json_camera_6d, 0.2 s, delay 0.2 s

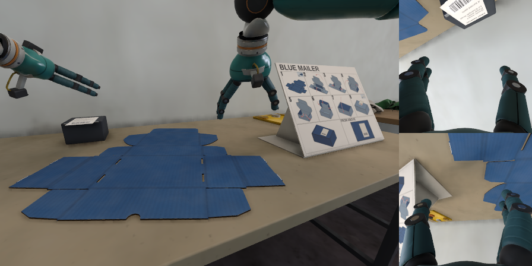R 128 -66 444, 13 72 69, -99 11 8, 126, tips 0 -75 146, 12 74 147, -12 74 147. L -380 -150 480, 2 6 100, -95 -31 4, 126, tips 0 75 145, 12 -74 147, -12 -74 147. Base. Head -22 17. Camera 981, 0 -96 -29
{"right": {"position": [0.128, -0.066, 0.444], "rotation": [0.019, 0.689, -0.724, -0.991, 0.111, 0.079], "gripper": 0.126, "thumb": [0.000, -0.075, 0.146], "index": [0.012, 0.074, 0.147], "middle": [-0.012, 0.074, 0.147]}, "left": {"position": [-0.380, -0.150, 0.480], "rotation": [-0.314, 0.948, -0.046, -0.949, -0.312, 0.038], "gripper": 0.126, "thumb": [0.000, 0.075, 0.145], "index": [0.012, -0.074, 0.147], "middle": [-0.012, -0.074, 0.147]}, "base": [0.000, 0.000, 0.000], "head": [-0.392, 0.293]}

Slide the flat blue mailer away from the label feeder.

{"right": {"position": [0.128, -0.067, 0.444], "rotation": [0.019, 0.690, -0.723, -0.991, 0.110, 0.078], "gripper": 0.126, "thumb": [0.000, -0.075, 0.146], "index": [0.012, 0.074, 0.147], "middle": [-0.012, 0.074, 0.147]}, "left": {"position": [-0.398, -0.082, 0.472], "rotation": [-0.134, 0.889, -0.437, -0.984, -0.173, -0.050], "gripper": 0.126, "thumb": [0.000, 0.075, 0.145], "index": [0.012, -0.074, 0.147], "middle": [-0.012, -0.074, 0.147]}, "base": [0.000, 0.000, 0.000], "head": [-0.392, 0.293]}
